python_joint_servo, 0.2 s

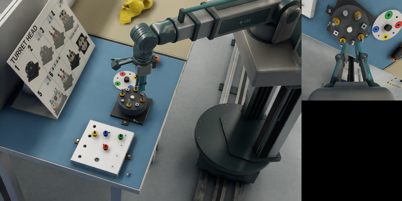R joints -22 94 48 48 0 -94 11, 565 205 921, 0 0 -100, 18 -98 0, 16. Torso joints 622. Camera 725 1186 2065, -13 -62 -78, -99 12 7
arm.servo_j([-0.377, 1.638, 0.048, 0.048, 0.001, -1.637, 0.198])
arm.gripper.move(0.016)
torso.move(0.622)

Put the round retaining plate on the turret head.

arm.servo_j([-0.255, 1.634, 0.047, 0.047, 0.001, -1.633, -0.240])
arm.gripper.move(0.042)
